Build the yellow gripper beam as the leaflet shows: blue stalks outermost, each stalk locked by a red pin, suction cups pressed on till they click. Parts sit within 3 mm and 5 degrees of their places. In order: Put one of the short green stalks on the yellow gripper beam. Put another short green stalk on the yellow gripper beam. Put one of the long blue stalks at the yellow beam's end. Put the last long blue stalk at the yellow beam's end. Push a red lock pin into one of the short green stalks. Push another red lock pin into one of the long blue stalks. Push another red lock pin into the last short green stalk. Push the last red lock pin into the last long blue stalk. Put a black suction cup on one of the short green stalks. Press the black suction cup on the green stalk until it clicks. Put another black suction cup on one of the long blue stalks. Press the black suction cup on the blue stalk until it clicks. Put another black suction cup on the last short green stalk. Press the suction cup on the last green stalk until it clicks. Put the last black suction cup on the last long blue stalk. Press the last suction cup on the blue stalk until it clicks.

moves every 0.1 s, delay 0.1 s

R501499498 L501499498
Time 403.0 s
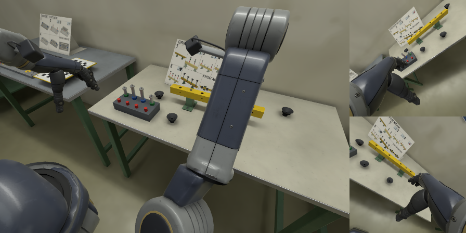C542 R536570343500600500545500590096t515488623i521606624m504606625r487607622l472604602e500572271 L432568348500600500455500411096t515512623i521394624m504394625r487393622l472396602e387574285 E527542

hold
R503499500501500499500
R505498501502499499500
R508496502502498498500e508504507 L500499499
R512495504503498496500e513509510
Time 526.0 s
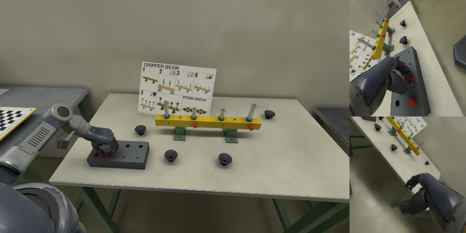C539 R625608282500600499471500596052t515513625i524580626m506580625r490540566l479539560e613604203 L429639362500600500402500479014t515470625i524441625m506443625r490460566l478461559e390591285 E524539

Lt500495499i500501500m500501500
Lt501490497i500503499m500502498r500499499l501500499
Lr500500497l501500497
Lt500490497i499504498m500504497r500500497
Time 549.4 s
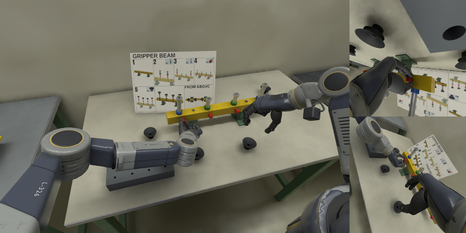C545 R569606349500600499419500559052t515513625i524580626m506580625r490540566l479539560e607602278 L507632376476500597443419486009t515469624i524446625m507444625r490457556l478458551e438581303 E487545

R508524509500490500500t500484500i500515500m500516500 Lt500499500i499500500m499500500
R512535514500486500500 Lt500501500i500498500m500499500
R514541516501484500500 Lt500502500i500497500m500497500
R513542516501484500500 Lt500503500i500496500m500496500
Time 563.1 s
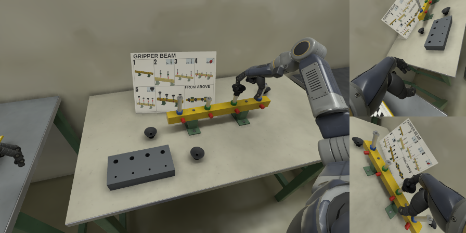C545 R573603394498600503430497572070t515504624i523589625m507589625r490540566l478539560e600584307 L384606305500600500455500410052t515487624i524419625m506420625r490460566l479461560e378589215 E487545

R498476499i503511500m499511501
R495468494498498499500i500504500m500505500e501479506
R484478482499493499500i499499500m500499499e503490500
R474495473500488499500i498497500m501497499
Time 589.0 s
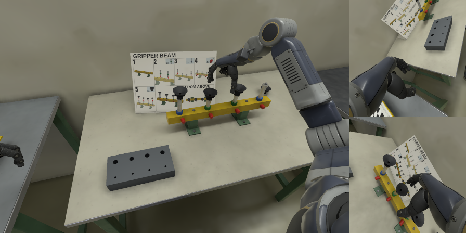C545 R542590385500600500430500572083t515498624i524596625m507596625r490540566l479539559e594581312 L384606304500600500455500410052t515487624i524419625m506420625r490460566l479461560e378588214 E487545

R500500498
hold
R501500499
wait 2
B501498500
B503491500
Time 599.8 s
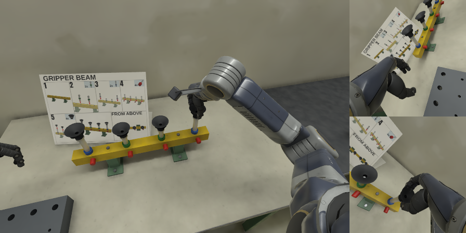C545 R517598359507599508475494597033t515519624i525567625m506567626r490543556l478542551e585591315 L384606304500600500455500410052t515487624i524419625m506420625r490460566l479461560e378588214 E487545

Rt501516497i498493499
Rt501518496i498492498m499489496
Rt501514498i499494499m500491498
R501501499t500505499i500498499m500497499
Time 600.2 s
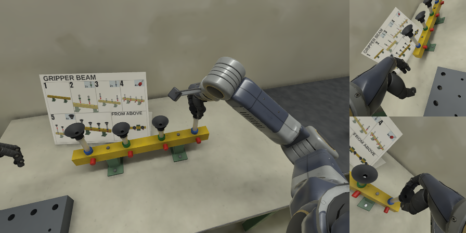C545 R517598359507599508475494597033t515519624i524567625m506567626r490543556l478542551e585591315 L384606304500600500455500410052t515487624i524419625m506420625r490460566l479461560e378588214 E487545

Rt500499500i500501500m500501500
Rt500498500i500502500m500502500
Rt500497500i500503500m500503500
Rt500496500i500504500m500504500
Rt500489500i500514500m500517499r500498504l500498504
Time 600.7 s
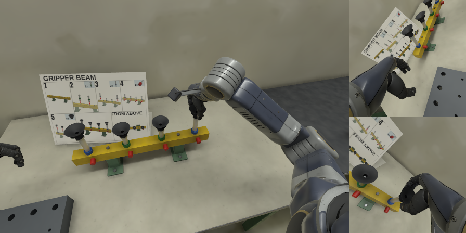C545 R517598359507599508475494597040t515515624i525570625m506570626r490543556l478542551e585591315 L384606304500600500455500410052t515487624i524419625m506420625r490460566l479461560e378588214 E487545

Rt500488500i499517500m500518499r500499503l500499503
Rt500493500m500512500r500498506l501498506
Rt500499500m500504500r500499504
R501498499i500501500r500500504l501499504
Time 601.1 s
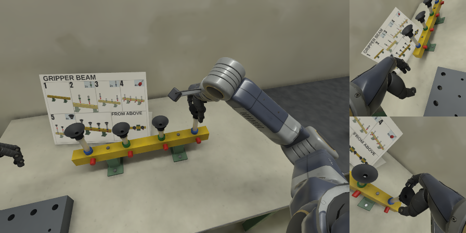C545 R517598358507599508475494597068t515504624i524587625m506588625r490541561l479539556e585591315 L384606304500600500455500410052t515487624i524419625m506420625r490460566l479461560e378588214 E487545

R501492499499500501500r500500502l500500502
R502485498498500502500r500500502e500489505
R502481496497500503500l500500501e501486506
R503480493497500503500r500500502e504482505
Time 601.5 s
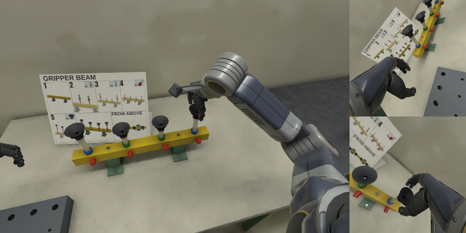C545 R517594358505600505475496597067t515506624i524588625m506588625r490541564l479539559e585587316 L384606304500600500455500410052t515487624i524419625m506420625r490460566l479461560e378588214 E487545

R505487485497500503500r500499501e512484499
R507495478497500502500r500499501e516488494
R507504479498500502500e518493490
R505511484e516496489
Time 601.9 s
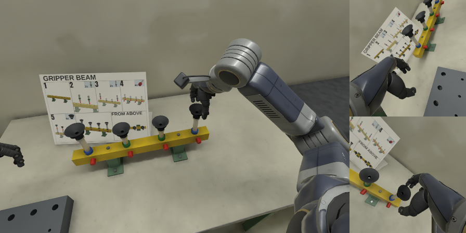C545 R519590351501600501476499597067t515506624i524587625m506588625r490540566l479539560e591582314 L384606304500600500455500410052t515487624i524419625m506420625r490460566l479461560e378589214 E487545

R503513491499500501500e512498491
R501512496e507500494
R501510499e503502496
R501508500e501504497
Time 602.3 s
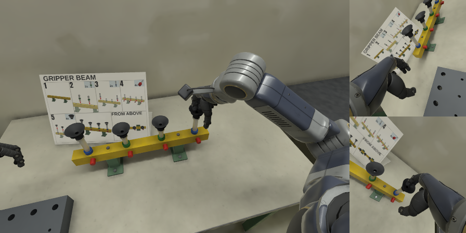C545 R520595348500600500475500597067t515506624i524587625m506588625r490540566l479539560e595582311 L384606304500600500455500410052t515487624i524419625m506420625r490460566l479461560e378588214 E487545

R501509499e501505497
R501511499
R501513499i501501500
R501516499
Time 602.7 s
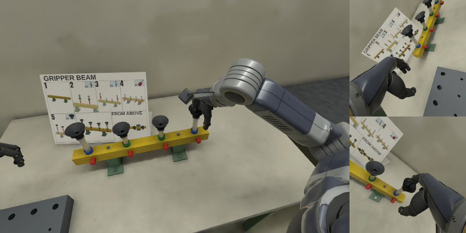C545 R520596349499600503476497597066t515506624i523587625m507588624r490540566l479539560e596583311 L384606305500600500455500410052t515487624i524419625m506420625r490460566l479461560e378588215 E487545

Rm500500502
Ri502502501
hold
hold
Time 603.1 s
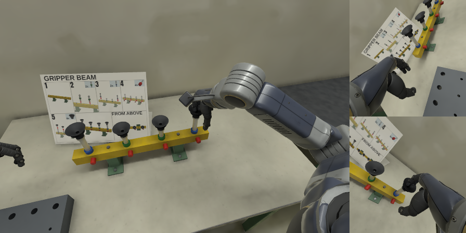C544 R520596349498600505476494597067t515506624i523587625m507588624r490540566l479539560e596584311 L384606305500600500455500410052t515487624i524419625m506420625r490460566l479461560e378588215 E487545

R500503499t500495500i502508500m499506502
R501492499t500486500i502518499m499517502
R501479501t501483499i502520498m498523501e497477510
R504470500i500509499m500515499e505464506
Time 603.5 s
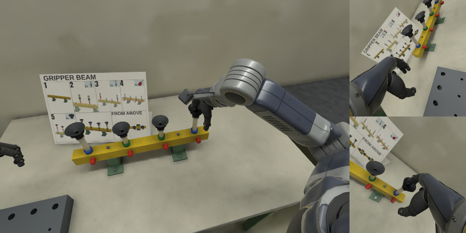C545 R520595348500600502476498597082t514499625i525597626m506596626r490540566l479539560e595582311 L384606305500600500455500410052t515487624i524419625m506420625r490460566l479461560e378588214 E487545

R515474497499497500500i499502500m500503499e513476494
R528484497499494500500m501497499e519497482
R537500499499493500500e523515472
R542513500500492500500e524526463
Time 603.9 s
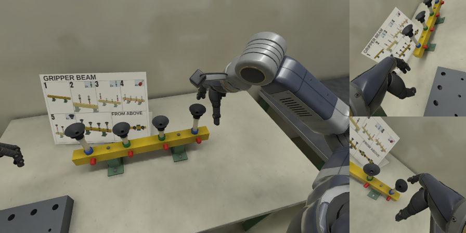C545 R528585348500600500470500595096t516488623i524605625m506607625r490540566l479539560e603576305 L384606304500600500455500410052t515487624i524419625m506420625r490460566l479461560e378589214 E487545

R543520500500491500500e522531457
R543522500500491500500e516530457
R543522499500492500500e511529458
R542522499500492500500e507526461
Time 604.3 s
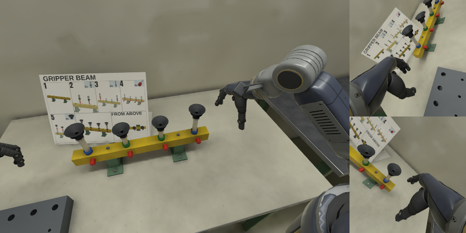C545 R547594349500600500458500591096t516488623i524605625m506607625r490540566l479539560e611589286 L384606304500600500455500410052t515487624i524419625m506420625r490460566l479461560e378588214 E487545

R541521500500492500500
R539521499500492500500e497523473
R532517499501494499500e495519480
R523513499501495499500
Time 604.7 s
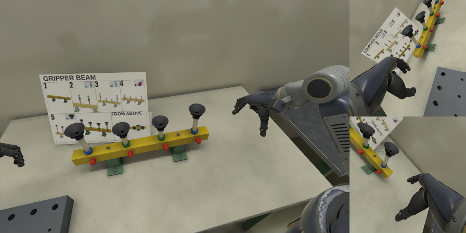C545 R564603349499600500447500585096t516488623i524605625m506607625r490540566l479539560e611599274 L384606305500600500455500410052t515487624i524419625m506420625r490460566l479461560e378588214 E487545

R513507499
hold
hold
hold
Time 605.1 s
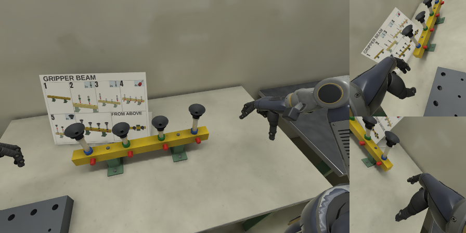C545 R569606349500600500445500583096t516488623i524605625m506607625r490540566l479539560e610600272 L384606305500600500455500410052t515487624i524419625m506420625r490460566l479461560e378589214 E487545

hold
hold
hold
hold
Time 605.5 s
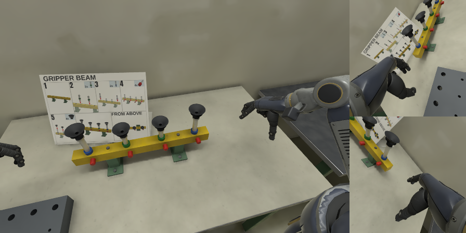C545 R569606349500600500445500583096t516488623i524605625m506607625r490540566l479539560e610600272 L384606305500600500455500410052t515487624i524419625m506420625r490460566l479461560e378588214 E487545

hold
hold
hold
hold
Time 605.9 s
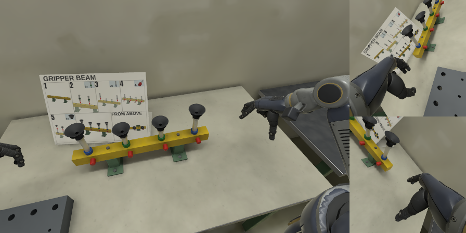C545 R569606349500600500445500583096t516488623i524605625m506607625r490540566l479539560e610600272 L384606305500600500455500410052t515487624i524419625m506420625r490460566l479461560e378588214 E487545

done
